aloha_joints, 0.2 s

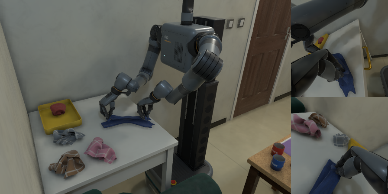R joints 10 14 -42 106 -12 -80 53, 521 -58 837, 1 1 -100, 99 -10 1, 0, tips 15 40 124, 24 50 125, 6 51 125, -13 48 120. L joints 77 62 -129 134 -13 -35 92, 333 43 837, 2 0 -100, -57 82 -1, 0, tips 15 -39 124, 24 -49 124, 6 -51 126, -13 -48 121. Torso joints 685. Base. Camera 859 926 1477, -45 -77 -46, -86 51 0
[1.351, 1.084, -2.252, 2.340, -0.220, -0.618, 1.601, 0.00, 0.015, -0.039, 0.124, 0.024, -0.049, 0.124, 0.006, -0.051, 0.126, -0.013, -0.048, 0.121, 0.175, 0.237, -0.727, 1.846, -0.215, -1.397, 0.924, 0.00, 0.015, 0.040, 0.124, 0.024, 0.050, 0.125, 0.006, 0.051, 0.125, -0.013, 0.048, 0.120, 0.685, 0.000, 0.000, 0.000]

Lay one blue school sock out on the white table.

[1.339, 1.038, -2.236, 2.334, -0.202, -0.655, 1.605, 0.00, 0.023, -0.078, 0.102, 0.022, -0.026, 0.112, 0.006, -0.036, 0.117, -0.013, -0.048, 0.121, 0.152, 0.258, -0.717, 1.868, -0.210, -1.386, 0.915, 0.00, 0.022, 0.078, 0.103, 0.022, 0.027, 0.112, 0.006, 0.038, 0.118, -0.013, 0.048, 0.120, 0.685, 0.000, 0.000, 0.000]
